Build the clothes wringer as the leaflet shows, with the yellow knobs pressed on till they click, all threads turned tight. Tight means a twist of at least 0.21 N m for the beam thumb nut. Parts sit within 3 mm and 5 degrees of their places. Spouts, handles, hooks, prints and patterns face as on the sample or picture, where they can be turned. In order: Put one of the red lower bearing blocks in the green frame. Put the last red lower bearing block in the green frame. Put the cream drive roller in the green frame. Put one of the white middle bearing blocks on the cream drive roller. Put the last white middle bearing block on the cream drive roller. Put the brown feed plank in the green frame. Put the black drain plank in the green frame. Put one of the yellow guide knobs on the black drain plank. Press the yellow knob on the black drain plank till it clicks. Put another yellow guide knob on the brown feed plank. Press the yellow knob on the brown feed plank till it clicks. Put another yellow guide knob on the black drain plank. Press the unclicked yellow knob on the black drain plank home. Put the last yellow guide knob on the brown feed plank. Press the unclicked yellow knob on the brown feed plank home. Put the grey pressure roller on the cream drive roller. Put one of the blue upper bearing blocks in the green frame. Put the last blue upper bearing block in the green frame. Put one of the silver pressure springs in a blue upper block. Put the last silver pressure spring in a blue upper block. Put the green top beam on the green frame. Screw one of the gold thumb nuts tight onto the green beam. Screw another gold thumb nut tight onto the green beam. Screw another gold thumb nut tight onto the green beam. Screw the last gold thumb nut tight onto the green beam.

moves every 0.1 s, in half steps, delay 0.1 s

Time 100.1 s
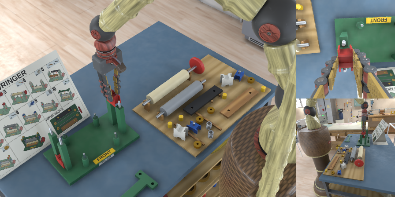C547 R455763511500600500424500435029e522623472

hold
hold
R503500500498500501500
R503506500498500504500
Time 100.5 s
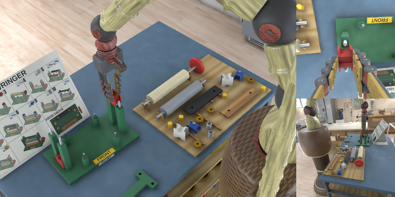C547 R455763512500600500424500435029e522623472

R503508500
R504506499
R504504499
R504504499
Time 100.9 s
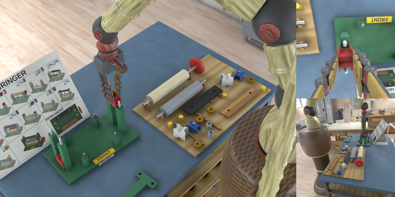C547 R455765512499600499424498435029e522624473

Re482506509
R503498500
hold
hold
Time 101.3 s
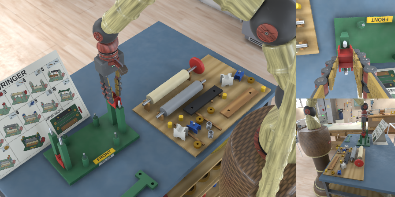C547 R455766512499600499424498435029e521623473

hold
hold
R503496497
hold
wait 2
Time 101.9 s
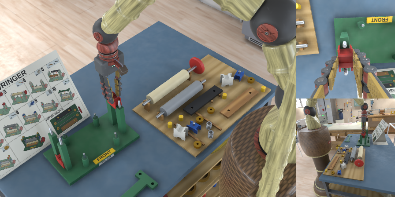C547 R455766512499600499424498435029e521623473

R504514499
R504534499
R504552499
R503558500
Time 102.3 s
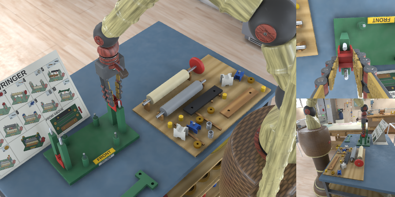C547 R455773512499600499424498435029e519627474

R503560500
R504560499
R504560499
R504558499
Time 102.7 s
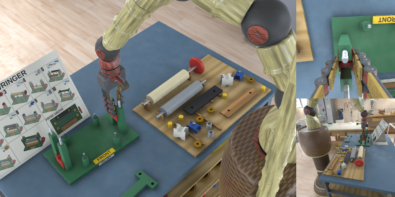C547 R455787512499600499424498435029e514636478

R504554499
R504548499
R504534499
R504520499
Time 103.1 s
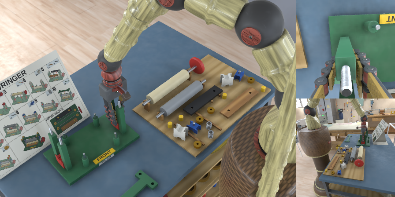C547 R455797512499600499424498435029e510643480

R504506499
hold
hold
R502500499499500498530
